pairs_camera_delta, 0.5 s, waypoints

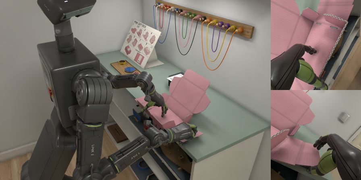R 239 219 1108, 49 55 67, 73 -68 3, 61, tips 15 7 125, 24 83 126, 7 83 126, -10 40 66, -21 39 59. L 95 121 1288, -25 73 64, -97 -18 -18, 96, tips 15 12 123, 23 -102 125, 7 -107 125, -10 -40 66, -22 -39 60. Base. Camera 1614, -2 -86 -51

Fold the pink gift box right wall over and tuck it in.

R: position x=+16 y=-12 z=-13 rotation rx=+10.5 ry=+4.0 rz=+16.5 grip=+5 thumb thumb_x=+0 thumb_y=-1 thumb_z=+0 index index_x=+0 index_y=+5 index_z=+0 middle middle_x=+0 middle_y=+5 middle_z=+0 ring ring_x=+0 ring_y=+0 ring_z=+0 little little_x=+0 little_y=+0 little_z=+0 | L: position x=-6 y=+10 z=+10 rotation rx=+0.5 ry=-2.1 rz=+2.9 grip=-11 thumb thumb_x=+0 thumb_y=-1 thumb_z=+0 index index_x=+0 index_y=+9 index_z=+2 middle middle_x=+0 middle_y=+0 middle_z=+0 ring ring_x=+0 ring_y=+0 ring_z=-1 little little_x=+0 little_y=+0 little_z=+0 | base forward=+0 left=+0 turn_left=+0.0
